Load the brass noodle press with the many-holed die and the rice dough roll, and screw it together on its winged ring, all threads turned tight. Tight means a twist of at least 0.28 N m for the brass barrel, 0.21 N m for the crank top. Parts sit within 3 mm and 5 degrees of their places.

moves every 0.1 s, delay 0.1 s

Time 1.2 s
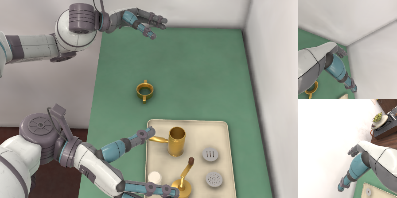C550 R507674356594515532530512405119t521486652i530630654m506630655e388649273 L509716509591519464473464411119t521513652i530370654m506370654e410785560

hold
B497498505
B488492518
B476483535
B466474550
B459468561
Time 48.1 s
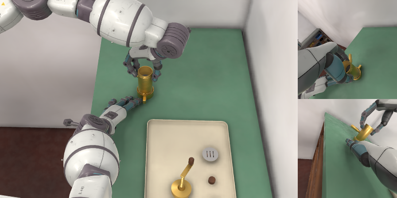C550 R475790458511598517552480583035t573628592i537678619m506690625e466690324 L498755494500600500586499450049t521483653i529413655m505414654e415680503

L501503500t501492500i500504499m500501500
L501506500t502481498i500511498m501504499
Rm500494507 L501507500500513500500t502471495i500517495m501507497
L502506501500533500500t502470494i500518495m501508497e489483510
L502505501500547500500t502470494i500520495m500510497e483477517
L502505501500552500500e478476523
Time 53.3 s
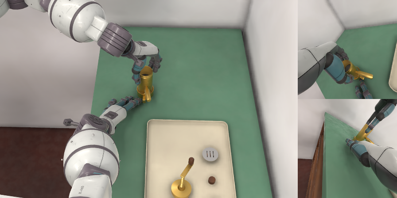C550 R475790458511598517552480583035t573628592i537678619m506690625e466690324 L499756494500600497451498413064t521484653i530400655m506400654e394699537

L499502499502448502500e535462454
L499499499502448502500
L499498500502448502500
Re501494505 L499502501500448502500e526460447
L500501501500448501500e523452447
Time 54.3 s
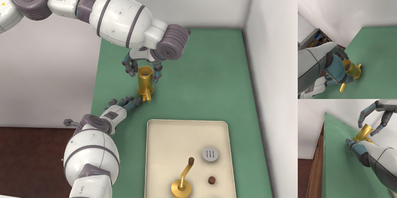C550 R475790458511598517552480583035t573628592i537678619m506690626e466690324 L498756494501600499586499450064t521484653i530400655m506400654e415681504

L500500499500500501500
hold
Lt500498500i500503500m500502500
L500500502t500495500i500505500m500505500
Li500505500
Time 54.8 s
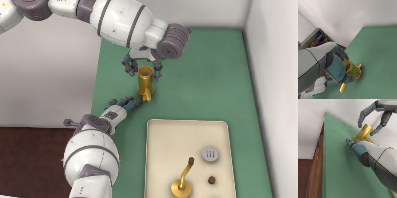C550 R475790458511598517552480583036t573628592i537678619m506690626e466690324 L498756494500600499586499450063t521484653i530400655m506400654e415681503

L500500502t500496500i500505500m500505500
L500500501t500501500i500506500m500505500
Li500506500m500505500
Li500506500m500505500
Li500506500m500505500
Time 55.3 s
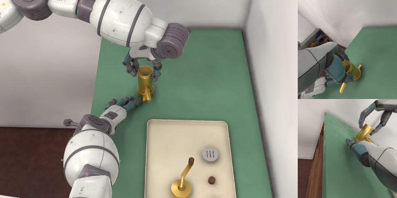C550 R475790458511598517552480583036t573628592i537678619m506690626e466690324 L498756495500600499586499450052t521483653i530411655m506409654e415681504

Li500506500m500505500
Li500501500m500505500
L500502500m500505500
L501505500t500496500i500503499m499500500
L501507500500506500500t501485499i500511498m500503499
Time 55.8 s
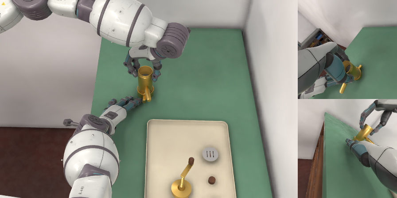C550 R475790458511598517552480583036t573628592i537678619m506690626e466690324 L498756495500600499586499450048t521483653i530414655m506416655e415681504

L502505501500525500500t502475496i500517496m500506498e491488508
L502503501500543500500t502470494i500520494m500509497e485479515
Rm499493507 L502503501500551500500i499520494e480475520
L502502501500552500500t502470494i499522494m501510497
L502502500500552500500e472479529
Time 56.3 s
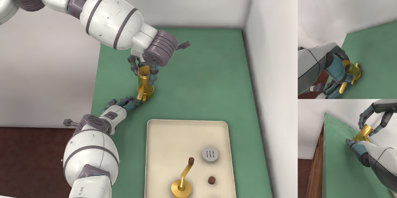C550 R475790458511598517552480583035t573628592i537678619m506689626e466690324 L499757495499600499542499409044t522480653i530416655m505416654e407672511

L501503500499552500500e469490537
Rm500494507 L501503500499552499500e467504545
L501503500499552499500
L501503499499552499500e462504542
L500502499499552500500
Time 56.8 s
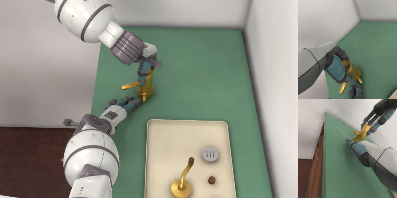C550 R475790458511598517552480583035t573628592i537678619m506689626e466690324 L500757495498600500451499413043t522480653i531416655m506417654e391671531

L500503499499552500500e464512537
Rm499494506 L500503500499550500500
L499502500499545499500e472515527
L499502500498540499500
L499502500498536500500
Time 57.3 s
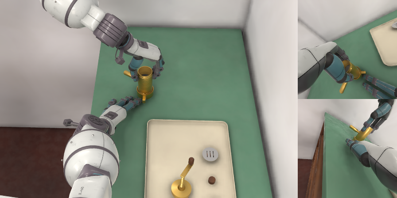C550 R475790458511598517552480583035t573628592i537678619m506689626e466690324 L500757494498600502402499482043t522480653i531416655m506417655e376677546

L499503501498534501500
L499502501499534501500
L499502501499534500500
L499502501499535500500e505554508
L500502501499535501500e511565503
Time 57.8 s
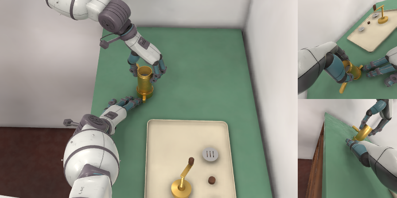C550 R475790458511598517552480583035t573628592i537678619m506689626e466690324 L499757493499600502410498543044t522480653i531416655m506417655e375694551

L500502501499537501500e518564494
L499502501500541501500e525560484
L499503501500540501500e531548477
L500503501499525501500
L500502501500509501500
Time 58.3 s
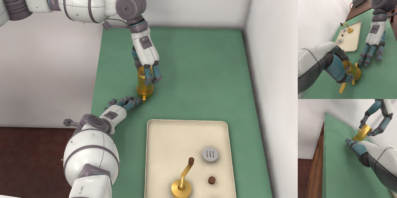C550 R475790458511598517552480583035t573628592i537678619m506689626e466690324 L499757493501600501457499590043t521480653i531416655m506417655e385720545

L500502501
hold
Lt501478496i499515496m500507497
Lt500494499i500504499m500502499
L500501501t500501500i500499500m500499500
hold
Rm499495507 Lm500499500
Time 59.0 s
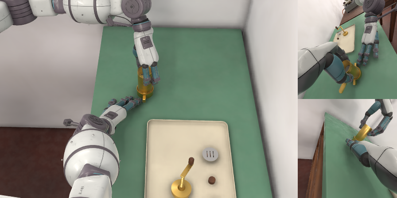C550 R475790458511598517552480583035t573628592i537678619m506689626e466690324 L499757493500600501460499591047t521482653i531414655m506415655e386720545

Lt500501500i500499500
Lt500503500i500497500m500497500
Rm499495506 L501501501t500506500i500491500m500490500
L501500501499496500500t500507500i499487499m500484499
Rm500495505 L502500501499480500500t500504500m500489500e485494512
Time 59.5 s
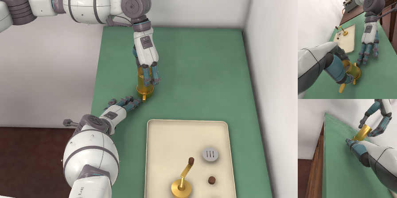C550 R475790458511598517552479583035t573628592i537678619m506689627e466690324 L499757493500600501458499591062t521488653i531405655m506405655e385720545

Rm500496504 L502500501499465500500t501500500e476486519
Rm499495505 L501500501499459499500t501497500i500499500
Rm499497502 L500500501499460499500t500496500m500501500
L501501501500462499500e485483510
Rm500498501 L502500501500463499500t500497500e490476506
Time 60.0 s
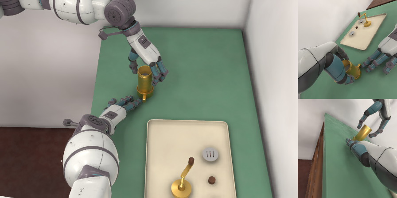C550 R475789458512598517552479583034t573628592i537678619m506688629e466691324 L499758493499600500413499550065t521486653i530400654m506400655e376714552

Rm500498501 L501500500500464499500
Rm499498500 L501500501500463499500t500499500e502482498
Rm499499499 L501501501500461499500
Rm499499498 L501500501501459499500
Rm499497500 L501501501501456500500e523489484
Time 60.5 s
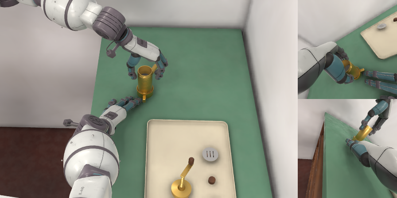C550 R475790458511598516552480583036t573628592i537678619m506690623e467690325 L499758494499600499403499476063t521484653i530400654m506400655e377704551

Rm499497502 L501500501501451500500
L500499501501448500500e537489471
Rm500497505 L499500500502447501500
Ri501499501 L500500501502447501500e542495462
Rm500496505 L500501499502447501500e540482458
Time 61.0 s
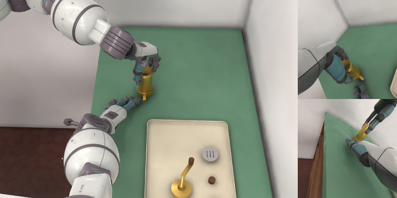C550 R475790458510598516552481583036t573628592i537678619m506691622e467689325 L499757495500600498452499412063t521484653i530400654m506400655e390701541

Rm500496506 L499501500501447502500e537461453
L499499500501447502500e534452449
Rm499496506 L499498500502447502500e530456445
L499498500502447501500e528470448
Rm499495505 L499499500501447501500e524486455
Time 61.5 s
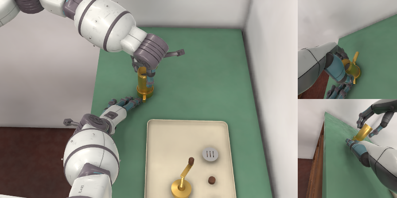C550 R475790458511598516552481583036t573628592i538677620m506691624e466689325 L498758495500600499544499410063t521484653i530400654m506400655e407685518

Rm500494506 L500498500500447501500e521500463
L500499500500458501500e516503472
Rm500494507 L500500500500479501500
Rm500495506
Rm499494507
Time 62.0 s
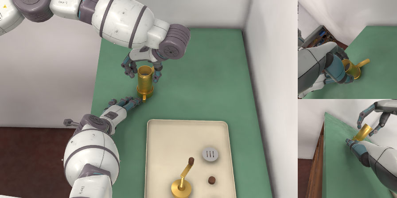C550 R475790458511598517552480583035t573628592i538677620m507690625e466690324 L498757494500600500590500457063t521484653i530400654m506400655e416682502

Rm499494507
hold
hold
L501501500
hold
Rm500494507 L501501501
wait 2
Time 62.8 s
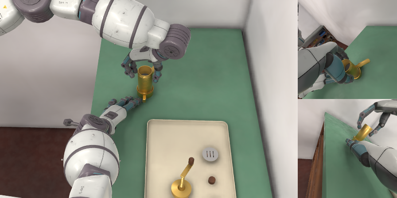C550 R475790458511598517552480583035t573628592i538677620m506690625e466690324 L498758495500600500590500457063t521484653i530400654m506400655e416682502

L501498502t500498500i500502500m500502500
L501495503t500495500i500505500m500505500
Li500505500m500505500
Lt500496500i500505500m500505500
Rm499494507 Lt500501500i500505500m500505500
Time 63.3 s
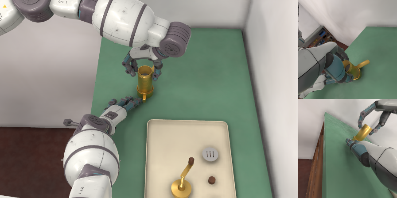C550 R475790458511598517552480583035t573628592i538677620m506690626e466690324 L498756495500600500590500457055t521481653i530405655m506405655e416682502

Li500505500m500505500
L500500501i500505500m500505500
Li500505500m500505500
Li500505500m500505500
L501501500i500505500m500506500
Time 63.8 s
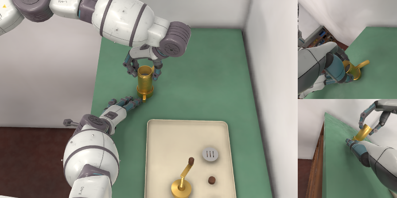C550 R475790458511598517552480583035t573628592i538677620m506690626e466690324 L498756496500600500590500457049t521482653i530412655m506413655e416682502

Rm500494506 L501505500t500493499i500503499m500502499
L501508500500503500500t501481498i500509498m500504498
Rm500494505 L502508501500521500500t502471495i500514496m500507497e497490503
L503506501500540500500t502470494i499516496m500508497e488478510
L502505501500550500500t502470493i499518495m501510497e483474517
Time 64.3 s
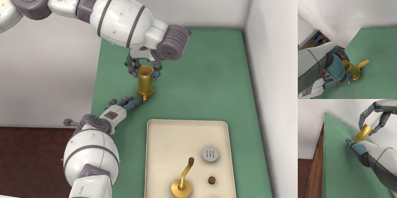C550 R475790458511598517552480583035t573628592i538677620m506690625e466690325 L499757496500600500575500433044t521479653i530415654m505414654e413677504

Rm499493507 L502505501500552500500t502471494e479475522
Rm499494506 L502505500500552500500e476478526
L502506500500552500500e472490536
Rm500495506 L502505500500552500500e469500543
L501505500500553500500e467503544
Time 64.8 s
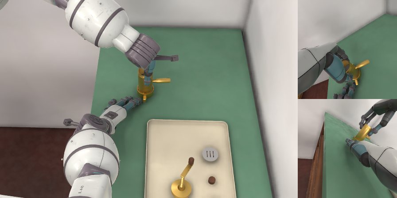C550 R475790458511598516552481583035t573628592i538677620m506690624e467690325 L500757495499600500490500400044t521479653i530415654m506414654e400669519

L501505499500553500500e464513548
Rm500493509 L501505499500552499500
L500505499499552499500
Rm500493508 L500505499499551499500e463516538
L500505500499547499500e468515531
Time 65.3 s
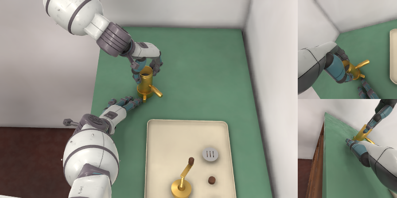C550 R475790458511598517552480583035t573628592i538677620m506690626e466690324 L500757494499600501414500449044t521479653i530415654m506414654e382675541

Rm500493507 L500505500499543500500e475516524
Rm500494506 L500505500499540500500e481517519
L500505501499536499500e487519515
L500505501499533499500e489520513
L499505501499533500500
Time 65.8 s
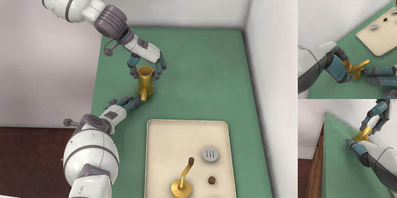C550 R475790458511598517552480583035t573628592i538677620m506689626e466690325 L500758493500600501401500516044t522479653i530415654m506414654e374683549

L500505501499533500500
L500505501499533500500e504553508
L500505501499531500500e508558504
L499505502499520501500e505539501
L499505501499508501500t496471494i500520495e502518500
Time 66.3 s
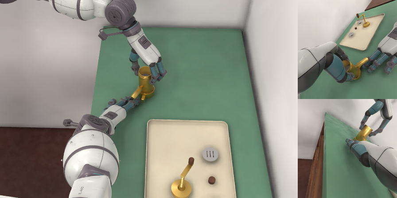C550 R475790458511598517552480583035t573628592i538677620m509689626e466690324 L500757493501600500421500562044t526478653i529413654m506415654e375700552

Rm496495505 Le501506500
Ri499500500
Lt494472493
Rm495495505
Rm495495506 L499507501
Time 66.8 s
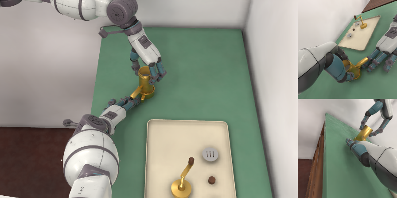C550 R475790458511598517551480583035t573628592i537677620m508689626e466690324 L500757493500600500422500563043t526477653i530413655m505414654e376704552

L499508501500502501500
L499508502500506501500t493473494m501511497
Rm495495505 L499508502500510501500
Rm494496505 L499508501501508500500
hold
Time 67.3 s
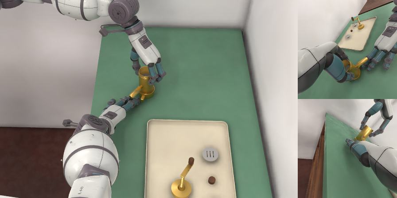C550 R475790458511598517551480584035t573628592i537677620m508689627e466690324 L500758493501600500428501569043t525477653i530413655m505414654e377706551

Rm494496504 L499508502500503501500t492473494
hold
Rm493496503
L499507502t495480496i500516496m501509498
L499505502500501501500t497493499i500506499m500503499
